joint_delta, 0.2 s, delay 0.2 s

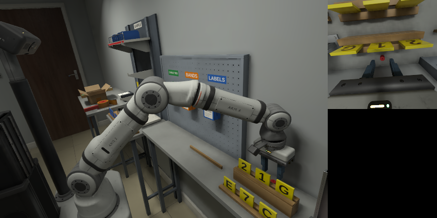R joints 26 41 73 5 61 -35, 665 -275 65, 11 2 -99, -13 99 1, 42. Torso joints 330. Base. Camera 170 -624 543, 32 88 -35, 92 -38 -13

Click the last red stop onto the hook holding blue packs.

R498514504501482500486 B500500500
